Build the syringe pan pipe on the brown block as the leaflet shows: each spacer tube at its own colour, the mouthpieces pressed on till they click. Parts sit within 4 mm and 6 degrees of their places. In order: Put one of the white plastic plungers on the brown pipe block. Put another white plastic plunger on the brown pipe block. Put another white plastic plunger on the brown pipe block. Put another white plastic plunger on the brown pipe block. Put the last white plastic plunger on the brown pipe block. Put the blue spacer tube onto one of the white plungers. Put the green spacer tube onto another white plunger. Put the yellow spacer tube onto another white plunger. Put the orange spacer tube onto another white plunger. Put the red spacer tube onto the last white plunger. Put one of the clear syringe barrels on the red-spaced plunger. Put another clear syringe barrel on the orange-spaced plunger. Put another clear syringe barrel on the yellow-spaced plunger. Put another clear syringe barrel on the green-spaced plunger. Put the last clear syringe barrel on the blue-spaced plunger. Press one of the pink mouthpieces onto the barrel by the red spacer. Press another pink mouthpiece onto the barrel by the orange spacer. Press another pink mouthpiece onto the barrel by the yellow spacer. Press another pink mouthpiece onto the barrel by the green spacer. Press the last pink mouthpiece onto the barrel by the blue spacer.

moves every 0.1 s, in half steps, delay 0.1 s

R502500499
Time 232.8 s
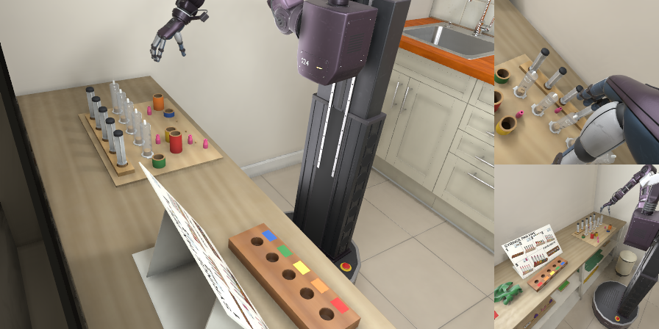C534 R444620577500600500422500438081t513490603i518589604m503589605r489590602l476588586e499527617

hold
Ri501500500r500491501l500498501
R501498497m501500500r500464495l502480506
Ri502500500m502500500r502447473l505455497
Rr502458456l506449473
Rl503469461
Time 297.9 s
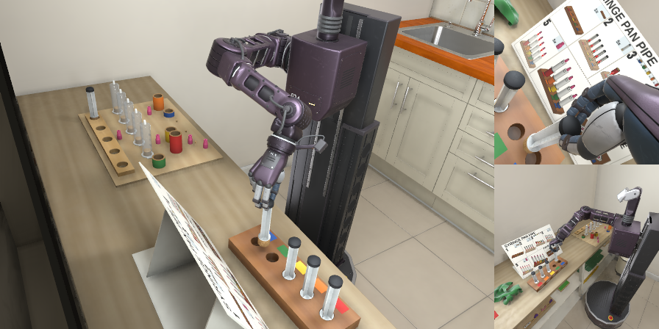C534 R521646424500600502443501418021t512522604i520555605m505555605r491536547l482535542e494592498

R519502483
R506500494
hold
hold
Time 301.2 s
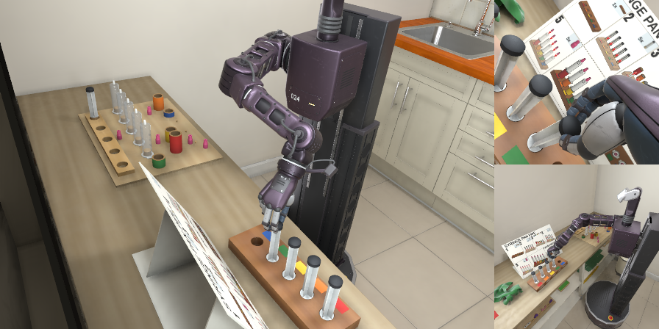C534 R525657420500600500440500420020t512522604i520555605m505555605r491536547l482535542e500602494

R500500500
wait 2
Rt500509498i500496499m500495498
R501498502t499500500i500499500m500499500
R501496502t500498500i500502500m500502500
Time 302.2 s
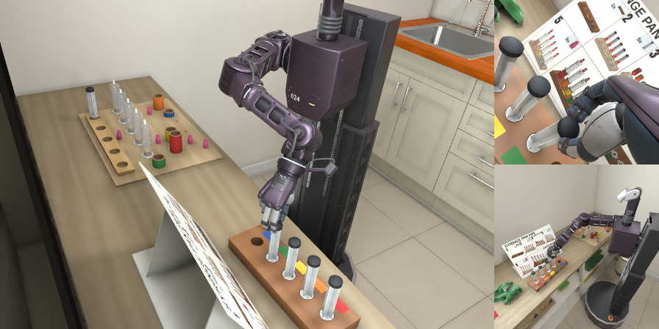C534 R525655420500600500440500420031t512517604i520560605m505560605r491536547l482535543e500601494

R469454532500494500500t500499500r500499505l501499505
R446462551500490500500r500499504
R430476565500486500500r500499504l501499503e415460560
R421484570500486500500r500500502e418440574
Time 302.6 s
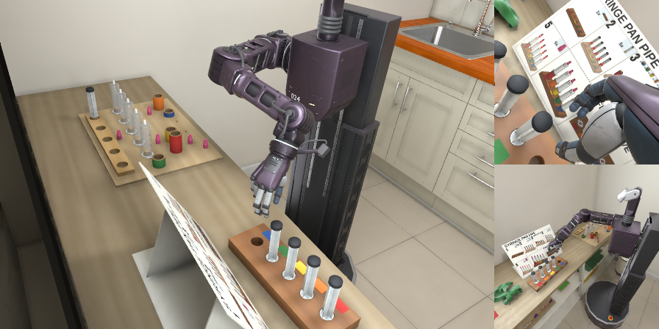C534 R517646427500600500445500417039t512513604i520565605m505566605r491534554l482533548e486593503

R421486570500486500500r500500501l500500501e428442578
R416484563502486499500l500500501e429466582
R410484557502484499500e432486583
R404486547502484499500e438506581
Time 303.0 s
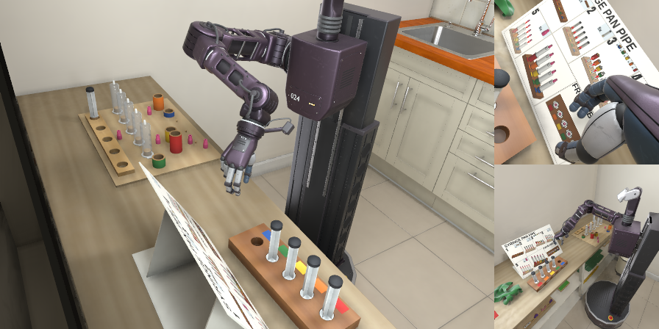C534 R499643441500600499454499411039t512513604i520565605m505566605r492534555l482533550e471585520

R401490537502486499500
R399490527500486500500
R398488519500486500500
R398488513501486502500
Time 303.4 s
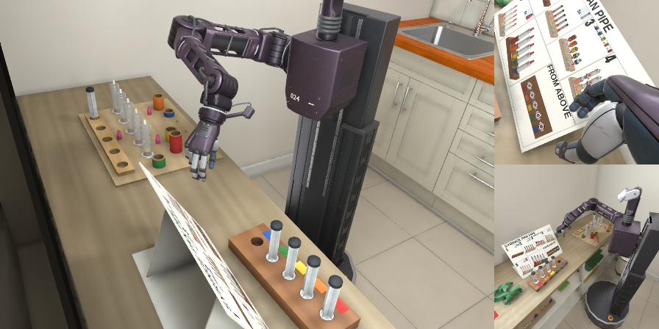C534 R481641447500600500462500407039t512513604i520565605m505566605r492534555l482533550e463588531

R398490511501486502500
R397490509500486500500
R397490509500486500500
R396490511501484502500
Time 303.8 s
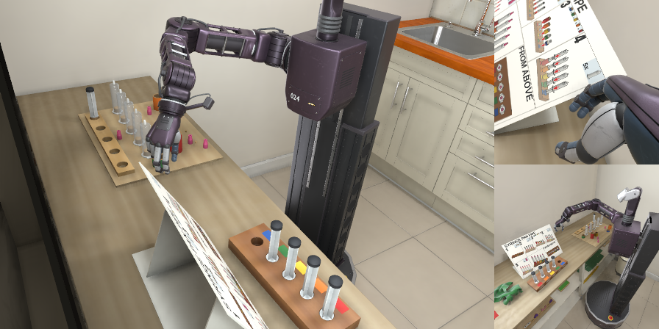C534 R459639450500600500472500404039t512513604i520565605m505566605r492534555l482533550e458591539

R400492512499484503500
R416504508499488503500
R436516506501492502500
R463524503501494502500e504516486
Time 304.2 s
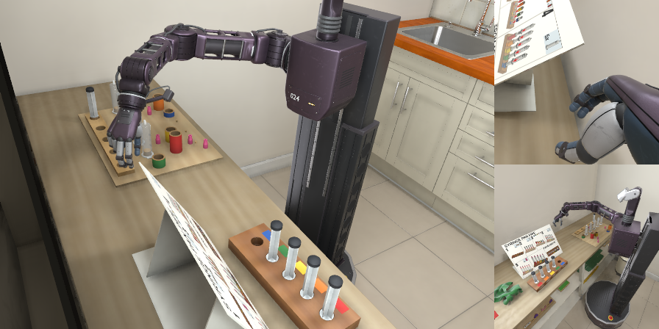C534 R437638452500600500482500402039t512513604i520565605m505566605r492534555l482533550e458597539

R486524503
R501514502
R503506501
hold
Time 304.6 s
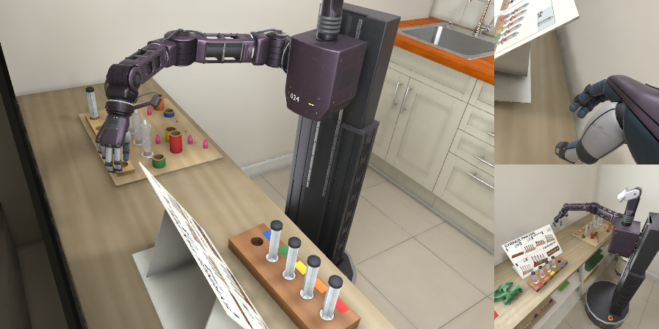C534 R432643452500600500484500401039t512513604i520565605m505566605r492534555l482533550e458599538

hold
R504498499
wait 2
R506498498
hold
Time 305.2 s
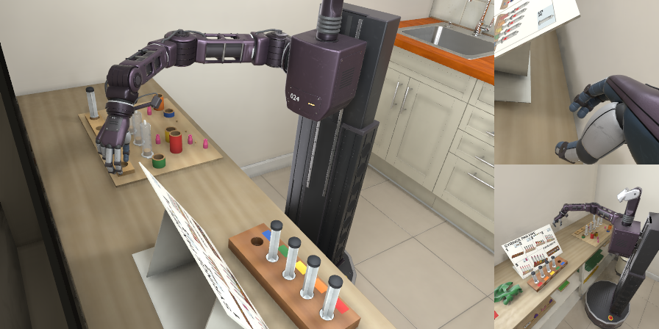C534 R432643452499600500484500401039t512513604i520565605m505566605r492534555l482533550e458600537

hold
hold
B500499497
R503498501 B499494487
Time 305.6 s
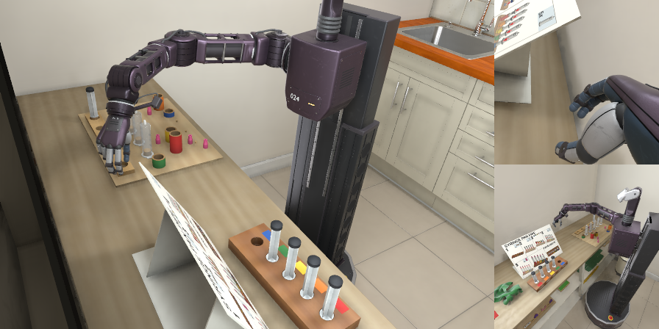C534 R433643452499600500484500401039t512513604i520565605m505566605r492534555l482533550e458600537

B498488472
B496482458
B495478447
B494474437
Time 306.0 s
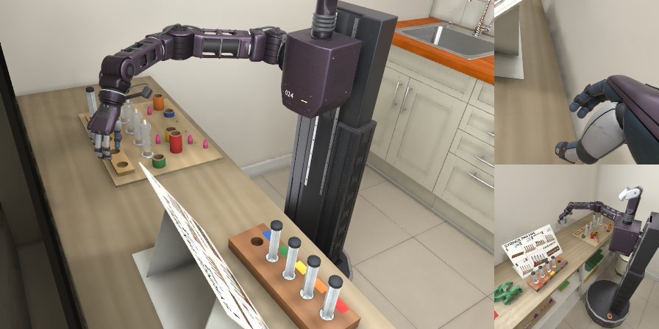C534 R420643471499600500475500403039t512513604i520565605m505566605r492534555l482533550e455599550

B494471431
B493470428
B493470428
B493472432
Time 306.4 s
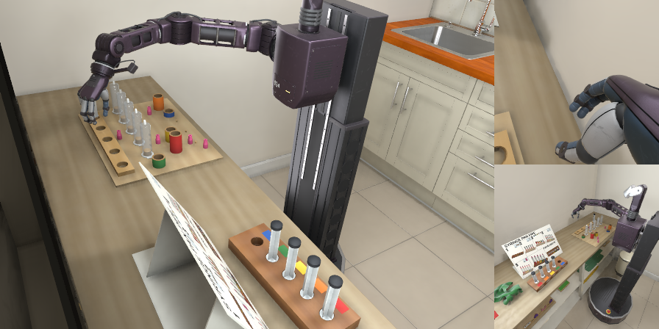C534 R400643515500600500455500411039t512513604i520565605m505566605r492534555l482533550e451599585

R505496496500500500500 B494474438
B495478448
B497483459
R503500497 B498489473
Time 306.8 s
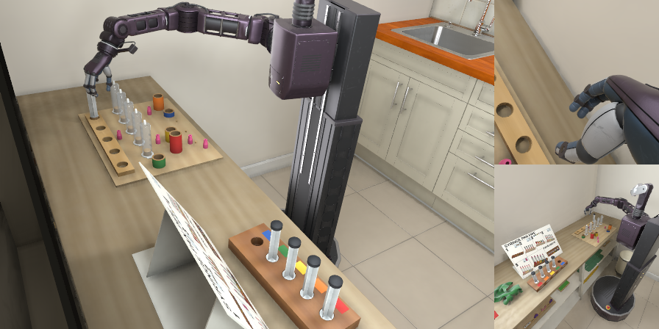C534 R392643556500600500440500420039t512513604i520565605m505566605r492534555l482533550e454599616

B499494487
B502493497
B508483501
B514469501
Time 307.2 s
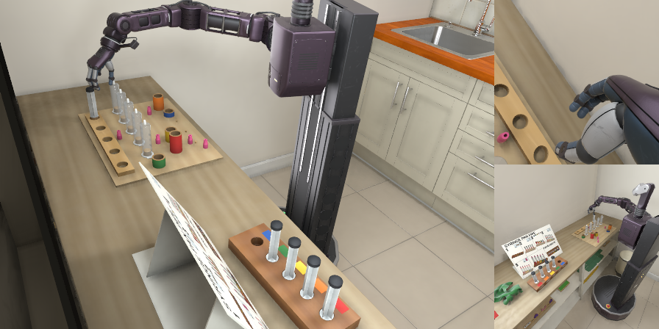C534 R390643564499600500437500422039t512513604i520565605m505566605r492534555l482533550e455600626

B518458500
B520454500
B520456500
B517462500
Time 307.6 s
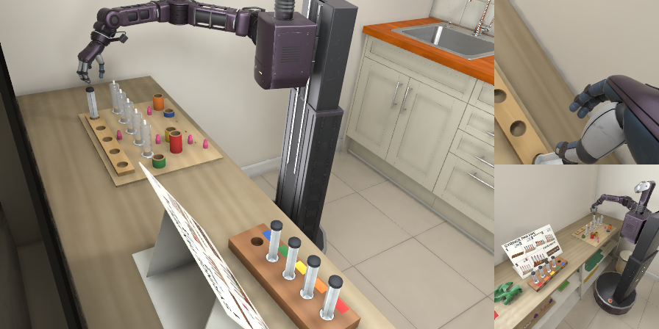C534 R377643581500600500437500422039t512513604i520565605m505566605r492534555l482533550e443600640

B511474500
B505489500
hold
hold
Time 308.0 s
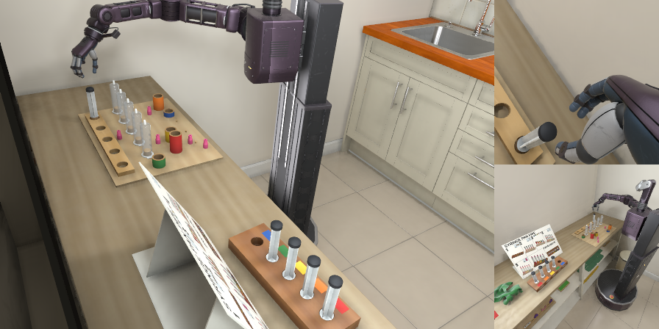C534 R370643588500600500437500422039t512513604i520565605m505566605r492534555l482533550e435599649

hold
hold
hold
hold
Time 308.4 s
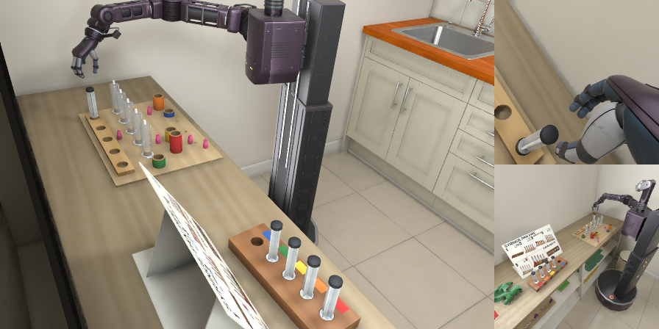C534 R370643588500600500437500422039t512513604i520565605m505566605r492534555l482533550e435600649

hold
hold
hold
R501512497
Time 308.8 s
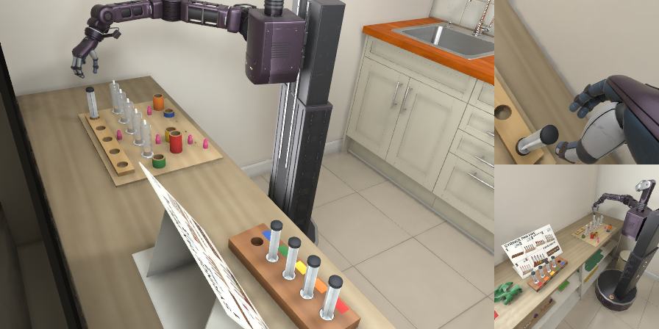C534 R371643588500600500437500422039t512513604i520565605m505566605r492534555l482533550e435600649

R503526497t500506500i500498500m500497499
R502540495t500501500i500500501m500499500
R501546496t501507499i500497500m500496499l500500499
R501546496t500499500i500499500m500499500l501500500
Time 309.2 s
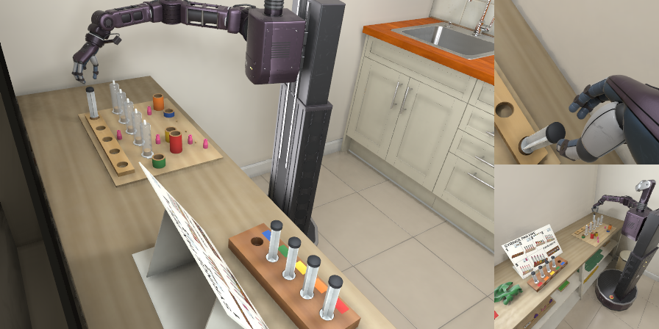C534 R371649587500600500437500422036t512516604i520564606m505564605r492534555l482533550e435602649

R501538497t500504500i500494499m500496500l500500501
R504526499i500495500m500496501l500500501
R504514499t500504500i500495500
Rt500503500i500496500m500495500
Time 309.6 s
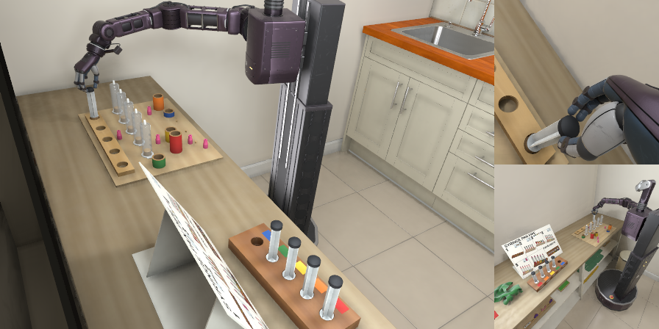C534 R370657587500600500437500422027t513520604i520558605m505560605r492534555l482533550e435607648

Rt500503500i500495500m500494500
Rt500499500i500495500
Rt500504499i500499500m500499499l500500499
Rt501512497i499498499m500497498r500500498l500500498
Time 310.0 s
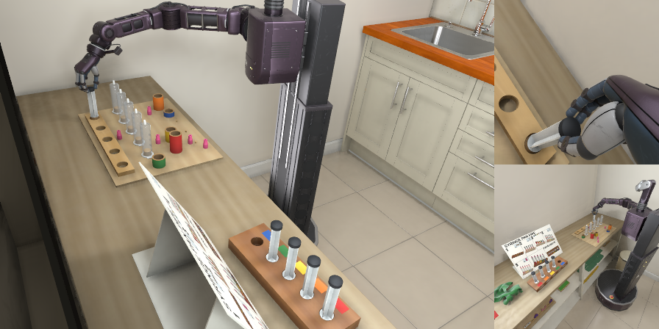C534 R370657587500600500437500422023t513519605i520554606m505555606r492534555l482533550e435607648

R504494499t502519495i499495498m500494497l501500498
R503486497t502518495i499493498m500492497r500500497l501500498
R501474497t501517495i499491497m500490496l501500498
R501466497r500500498
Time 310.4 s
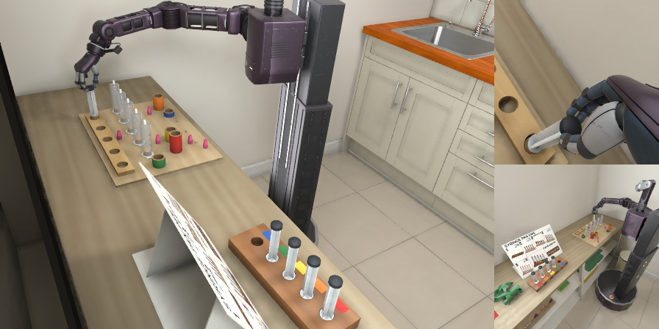C534 R370655587500600500437500422021t513523604i520555605m505557605r492534553l483533548e435607648

R504464499r500500498l500500498
R504472499r500500498
R502482499
R502492499m500491497r500500498l500501498
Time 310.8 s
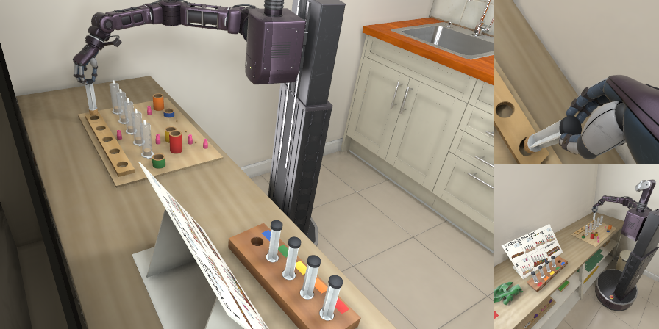C534 R370649587500600500437500422020t513522604i520555605m505556605r492534550l482533546e435604649

hold
hold
Rr500501499l500501499
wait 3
Rr500501499l500501499
hold
hold
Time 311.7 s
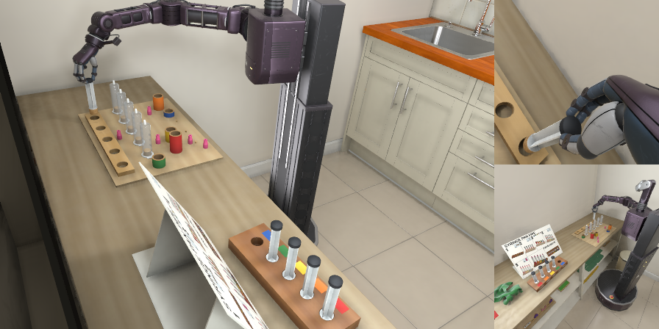C534 R370649587500600500437500422020t513522604i520555605m505556605r492535548l482535543e435603649

B499502500
B498507500
B496515500
R505498496 B494524500
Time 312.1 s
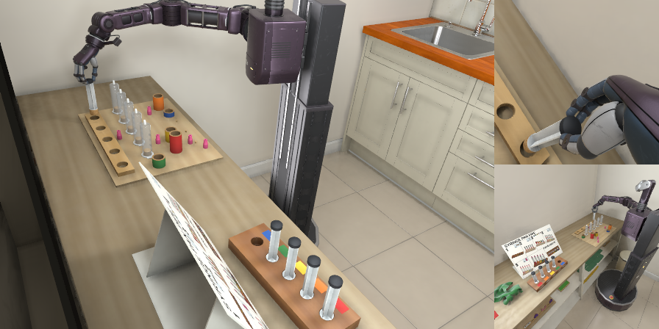C534 R371649586500600500437500422020t513522604i520555605m505556605r492535547l482536543e436603647

B492532500
B490539500
R503498497 B488545500
B486550500
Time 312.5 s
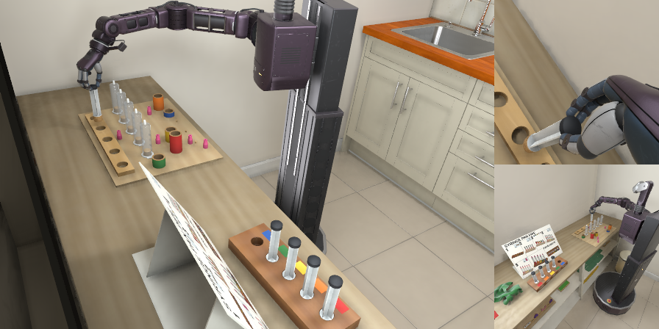C534 R379649572500600500437500422020t513522604i520555605m505556605r492535547l482536543e443603636

B485555500
B484561500
B483564500
B482565500
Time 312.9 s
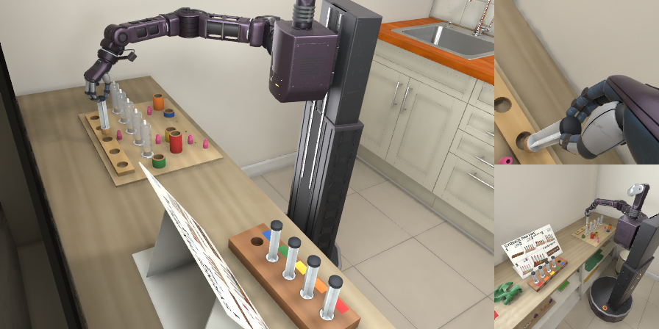C534 R393649550500600500437500422020t513522604i520555605m505556605r492535547l482536543e455603614

B482567500
B482568500
B482567500
B482566500
